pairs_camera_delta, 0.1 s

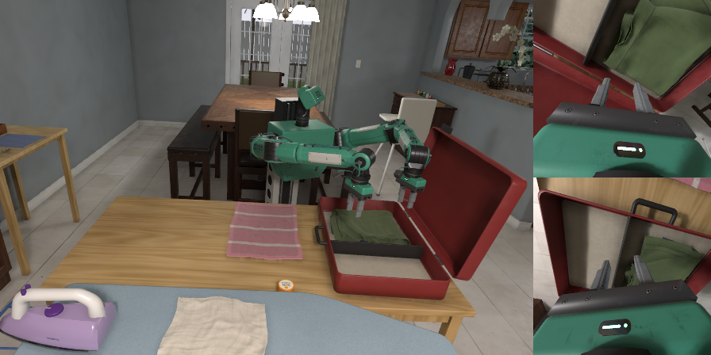R 331 126 1294, -6 92 40, -38 -39 84, 44. L 567 101 1393, -5 91 40, -37 -39 84, 44. Base. Camera 1633, 6 -91 -41

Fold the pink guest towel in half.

R: position x=+1 y=+0 z=+0 | L: position x=+1 y=+0 z=+0 | base forward=+0 left=-2 turn_left=-0.2
